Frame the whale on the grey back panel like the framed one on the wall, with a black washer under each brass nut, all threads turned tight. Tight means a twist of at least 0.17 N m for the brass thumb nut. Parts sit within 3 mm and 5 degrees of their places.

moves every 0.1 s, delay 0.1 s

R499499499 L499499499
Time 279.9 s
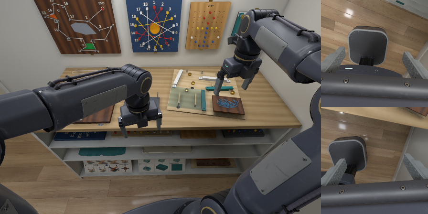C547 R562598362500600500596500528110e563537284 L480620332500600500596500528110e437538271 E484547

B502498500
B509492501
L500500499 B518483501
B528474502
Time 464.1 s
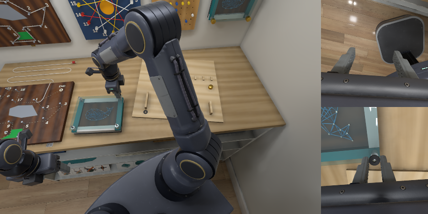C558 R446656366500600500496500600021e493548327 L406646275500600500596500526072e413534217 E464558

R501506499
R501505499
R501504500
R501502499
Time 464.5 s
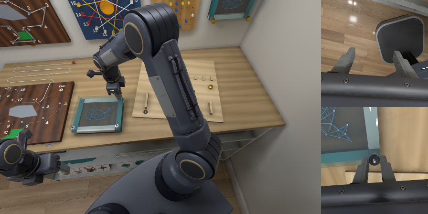C558 R446659366500600500496500600021e492549327 L406646275500600500596500526072e413534217 E464558

hold
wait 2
R500499500500500500511
hold
hold
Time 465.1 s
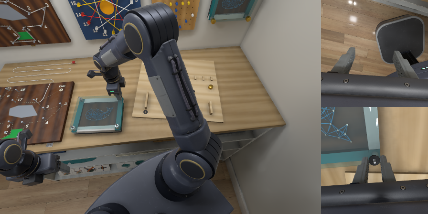C558 R446659366500600500496500600021e492549327 L406646275500600500596500526072e413534217 E464558

hold
hold
hold
hold
hold
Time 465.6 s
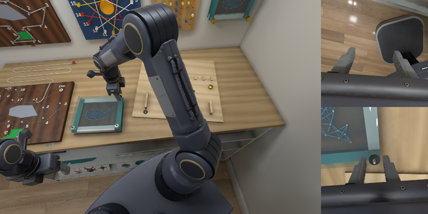C558 R446659366500600500496500600032e492549327 L406646275500600500596500526072e413534217 E464558

R501497499
R501491499
R506485500
R519482503
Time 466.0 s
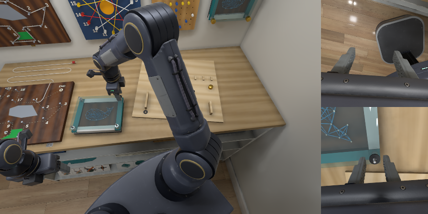C558 R446657366500600500496500600032e493548326 L406646275500600500596500526072e413534217 E464558

R535484506
R549490509
R557496510
R560499510
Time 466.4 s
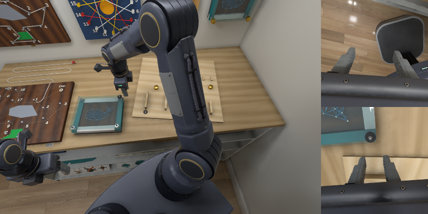C558 R462652368500600500496500600032e506542326 L406646275500600500596500526072e413534217 E464558

R560500510
R559500510
R560499510
R560499510
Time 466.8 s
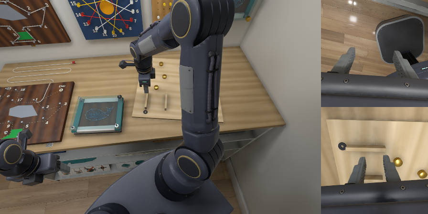C558 R486652373500600500496500600032e520540325 L406646275500600500596500526072e412534217 E464558

R560499509
R559499510
R559499510
R560500510
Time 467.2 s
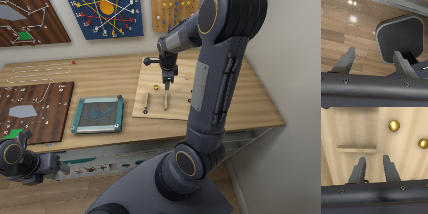C558 R511652377500600500495500600032e531539323 L406646275500600500596500526072e412534217 E464558

R558501509
R558504510e512504504
R552512509e508507511
R533528505e502513520
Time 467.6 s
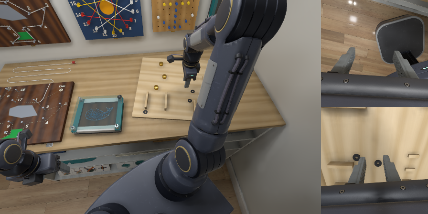C558 R534653381500600500496500600032e537541325 L406646275500600500596500526072e412534217 E464558

R516537502e499516525
R505532500e497514521
R501519499501500500500
hold
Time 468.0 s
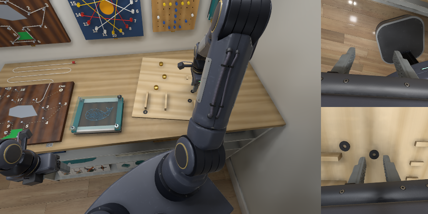C558 R541666382500600500495500600032e536547333 L406646275500600500596500526072e412534217 E464558

hold
R500499499
hold
R500500499
R499503500
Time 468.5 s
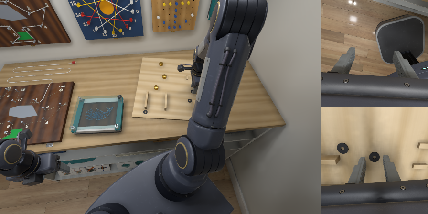C558 R541667382500600500496500600032e536547334 L406646275500600500596500526072e412534217 E464558

R499506500
R500507499
R501506499
R500506499
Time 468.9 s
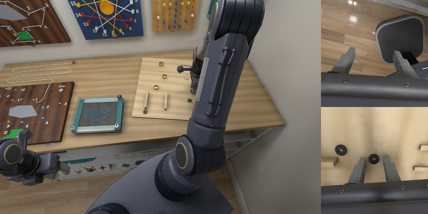C558 R541670382500600500496500600032e536548336 L406646275500600500596500526072e412534217 E464558

R500504499
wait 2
R500500499
R500498499
hold
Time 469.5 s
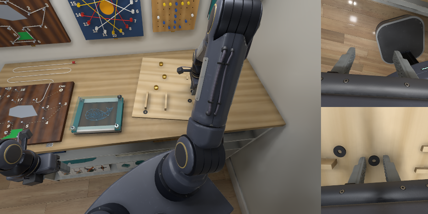C558 R541671382500600500496500600032e536549336 L406646275500600500596500526072e412534217 E464558

hold
hold
R500499499500500500497
hold
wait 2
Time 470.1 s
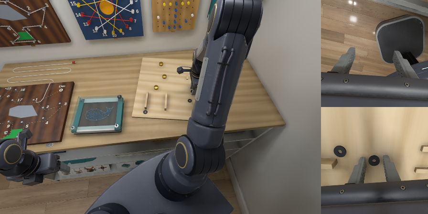C558 R541671382500600500496500600031e536549336 L406646275500600500596500526072e412534217 E464558

R500499499500500500497
R500499499500500500497
R500499499500500500497
R501499499501500500497
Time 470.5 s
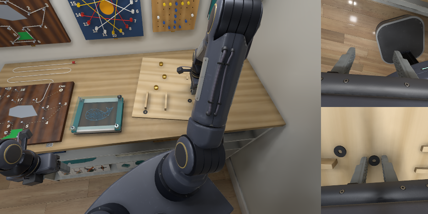C558 R541671382500600500496500600025e536549336 L406646275500600500596500526072e412534217 E464558

R501499499501500500497
R500499499500500500497
R500500499500500500497
hold
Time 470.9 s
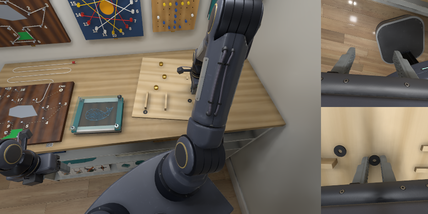C558 R541671382500600500496500600022e536549336 L406646275500600500596500526072e412534217 E464558

R500496499500500500497
R500490499
R500480499
R500468499
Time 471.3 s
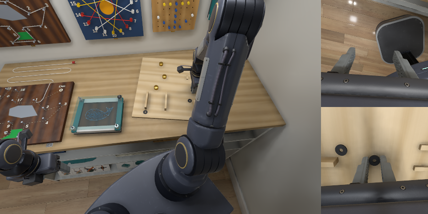C558 R541667382500600500495500600021e536547334 L406646275500600500596500526072e412534217 E464558

R495460496
R488461492
R476472484
R462485477
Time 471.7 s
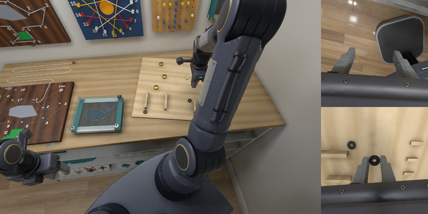C558 R536653379500600501496499600021e537539323 L406646275500600500596500526072e412534217 E464558

R454496472
R452499471
R452499470
R451500469
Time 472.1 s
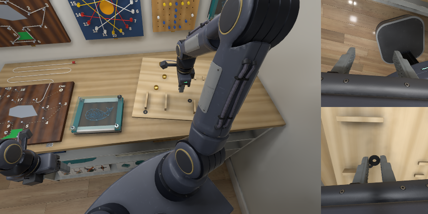C558 R516652368500600501496499600021e535536317 L406646275500600500596500526072e412534218 E464558

R451500470
R452499470
R451499470
R452500470
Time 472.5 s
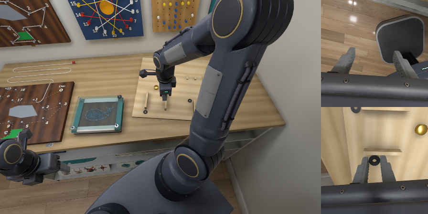C558 R496652356500600501495499600021e530535315 L406646275500600500596500526072e412534218 E464558

R453500471e476499498
R452499470e473499498
R451499470e471500498
R451499470e470501498
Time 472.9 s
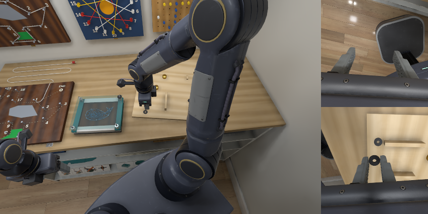C558 R476652344501600501495499600021e519535315 L406646275500600500596500526072e412534218 E464558

R453500471e469502496 L501500499
R453499470
R455500472
R459501475
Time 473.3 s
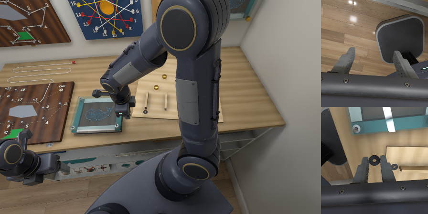C558 R457652333501600501496499600021e506536312 L406646275500600500596500526072e412534218 E464558

R468503480
R481505487
R491505493
R497503498
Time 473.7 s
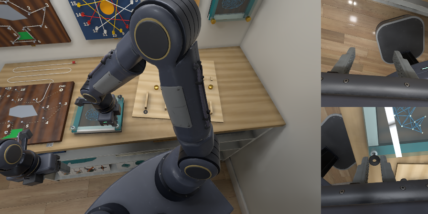C558 R447654327500600501496499600021e498538311 L406646275500600500596500526072e413534218 E464558

hold
hold
hold
hold
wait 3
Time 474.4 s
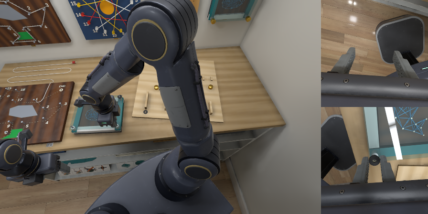C558 R447654327500600501496499600021e498538311 L406646275500600500596500526072e413534218 E464558

R502501500
R502503500
R503505500
R503505500
R503505500
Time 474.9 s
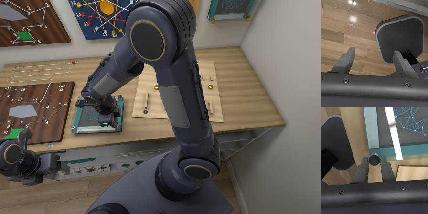C558 R448656327500600501496499600021e497538312 L406646275500600500596500526072e413534218 E464558

R502505500
R501505500
R501506500
R501506499
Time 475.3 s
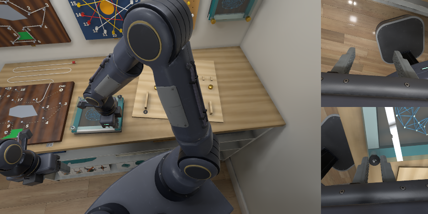C558 R448658327500600501495499600021e496539312 L406646275500600500596500526072e413534218 E464558

hold
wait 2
R501500500500500500511
hold
hold
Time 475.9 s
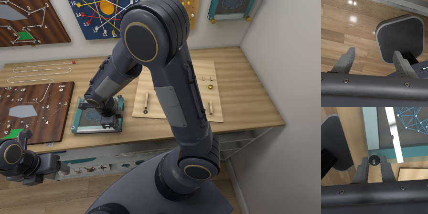C558 R448659327500600501496499600021e495539313 L406646275500600500596500526072e413534218 E464558

hold
hold
hold
R500497499
R500492499
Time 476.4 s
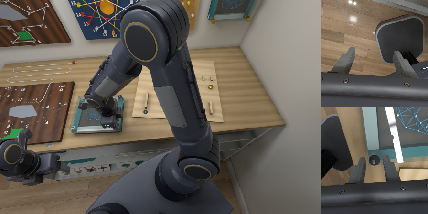C558 R448659327500600501496499600032e495539313 L406646275500600500596500526072e413534218 E464558

R503486501500503500500
R509482506500510500500
R514482510500518500500
R519489514500525500500
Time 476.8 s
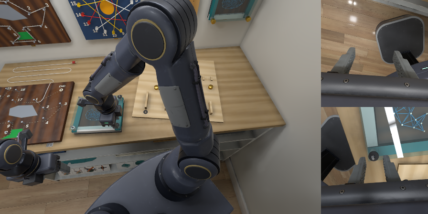C558 R450654329500600501505499600032e501537311 L406646275500600500596500526072e413534218 E464558

R521496515500528500500
R522499516500529500500
R522500516500529500500
R523500516500530500500
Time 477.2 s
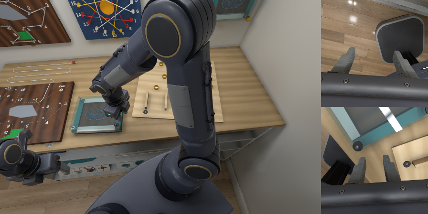C558 R458652335500600500543500590032e505535310 L406646275500600500596500526072e412534218 E464558

R522500516500529500500
R522499516500529500500
R522499516500529500500
R522500516500529500500
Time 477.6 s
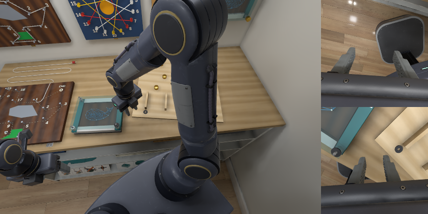C558 R467652342500600500576500565032e508534310 L406646275500600500596500526072e412534217 E464558

R523503516500529500500
R522509516500529500500e494502502
R518517513500525500500e486505506
R512529508501516500500e479511515
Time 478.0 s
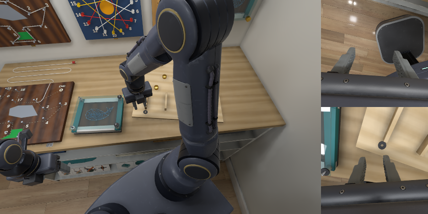C558 R476654349500600500596500528032e506535312 L406646275500600500596500526072e412534217 E464558

R506534503501507500500
R503528500500502500500
R501516500
R501506499500500500500
